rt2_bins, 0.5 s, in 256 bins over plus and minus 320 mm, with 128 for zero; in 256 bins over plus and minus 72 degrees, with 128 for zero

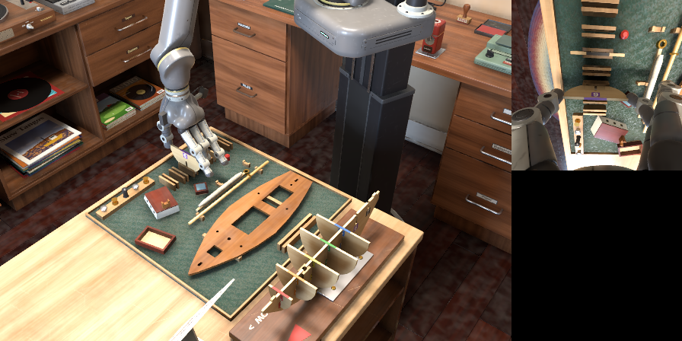R 541 30 899, 0 1 -100, -38 92 1, 112, tips 0 -71 176, 30 111 168, 0 64 178, -30 115 165. Base. Camera 888 1158 1806, -34 -69 -64, -89 46 -2

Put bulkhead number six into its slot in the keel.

0 115 155 146 128 128 128 93 128 128 128 128 124 130 128 128 128 128 124 131 128 128 128
